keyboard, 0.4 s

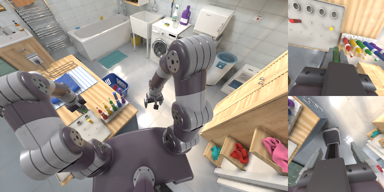R 64 619 329, 0 100 0, 98 0 21, 94. L -410 619 284, 0 100 -1, 66 1 75, 23. Base. Camera 890, 0 84 54, 100 0 0

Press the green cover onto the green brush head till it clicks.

L> d72 r9 w64 j1 x23
